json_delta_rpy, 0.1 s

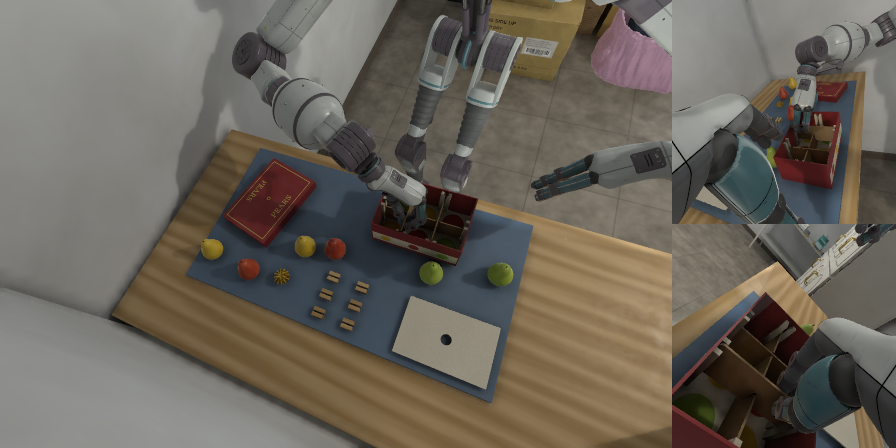R 538 119 97, 20 14 -97, -20 97 10, 0, tips 22 50 153, 29 68 154, 6 68 154. L 385 401 274, -9 -33 -94, -72 67 -17, 119, tips 21 14 152, 30 -130 154, 6 -130 154. Base. Camera 930 300 965, -30 -34 -89, -55 83 -13

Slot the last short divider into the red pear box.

{"right": {"position": {"x": -0.1, "y": 0.2, "z": -6.8}}}
